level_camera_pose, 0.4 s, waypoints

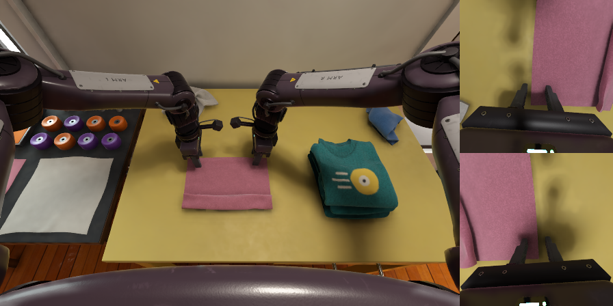R 86 623 400, -10 99 -7, 1 7 100, 36. L -105 623 391, 10 99 -6, 0 -6 -100, 36. Base. Head 0 56. Camera 1417, 0 83 55, 100 0 0
R522656350490599493501507600036 L474656348510599494500494400036 B500500500 E500500

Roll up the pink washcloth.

R522656348490599493501507600015 L474656346510599493500493400018
